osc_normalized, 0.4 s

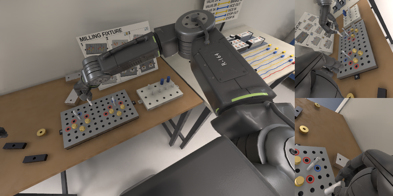R 526 45 158, 2 2 -100, 76 65 3, 3, tips 13 31 104, 20 48 105, 4 45 105, -8 35 47, -18 34 43. L 429 338 209, 0 0 -100, -42 91 0, 81, tips 13 10 103, 18 -89 104, 3 -90 105, -11 -90 102, -24 -88 86. Base. Camera 121 -32 583, 55 -28 -79, -45 -89 0

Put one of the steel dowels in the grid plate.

[-0.086, 0.609, -0.152, 0.013, -0.007, 0.081, 1.00, -0.006, 0.000, 0.005, 0.000, 0.000, 0.000, 0.000, 0.000, 0.000, 0.001, 0.005, -0.007, -0.002, 0.006, -0.006, 0.000, 0.000, 0.000, 0.000, 0.000, 0.000, -1.00, 0.000, 0.000, 0.000, 0.000, 0.000, 0.000, 0.000, 0.000, 0.000, 0.000, 0.000, 0.000, 0.000, 0.000, 0.000, 0.000, 0.000, 0.000]
